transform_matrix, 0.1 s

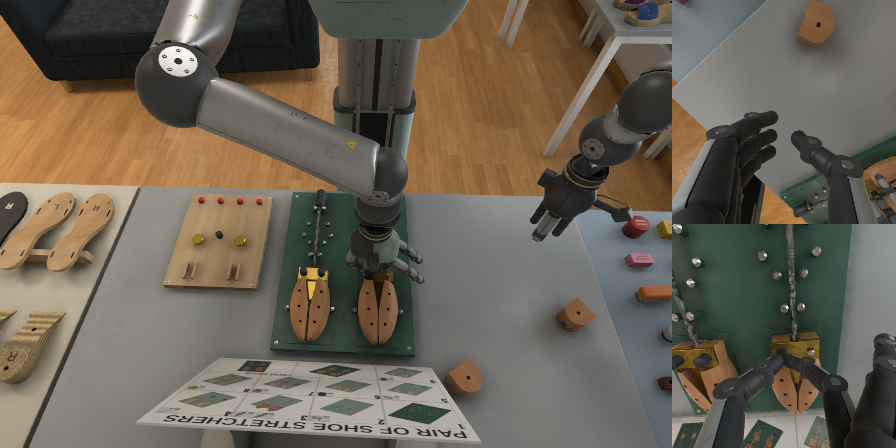R 435 -6 60, 0 0 -100, 0 100 0, 0, tips 0 -10 144, 23 98 133, 0 7 145, -23 98 133. L 372 326 137, 0 0 -100, 77 -63 0, 15, tips 0 17 145, 23 -16 147, 0 -15 147, -23 -15 147. Base. Camera 814 -42 775, -57 -5 -82, -5 100 -2
right matrix: -1.000 -0.001 0.002 0.435 -0.001 1.000 0.003 -0.006 -0.002 0.003 -1.000 0.060; gripper: 0.000; thumb: 0.000 -0.010 0.144; index: 0.023 0.098 0.133; middle: 0.000 0.007 0.145; ring: -0.023 0.098 0.133
left matrix: 0.635 0.773 0.002 0.372 0.773 -0.635 0.004 0.326 0.005 -0.001 -1.000 0.137; gripper: 0.015; thumb: 0.000 0.017 0.145; index: 0.023 -0.016 0.147; middle: 0.000 -0.015 0.147; ring: -0.023 -0.015 0.147
base: 0.000 0.000 0.000

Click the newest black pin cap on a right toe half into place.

right matrix: -1.000 -0.010 0.000 0.435 -0.010 1.000 0.002 -0.010 0.000 0.002 -1.000 0.065; gripper: 0.005; thumb: 0.000 -0.017 0.144; index: 0.023 0.102 0.130; middle: 0.000 0.014 0.146; ring: -0.023 0.101 0.131
left matrix: 0.635 0.773 0.001 0.374 0.773 -0.635 0.005 0.326 0.005 -0.002 -1.000 0.137; ring: -0.023 -0.016 0.147
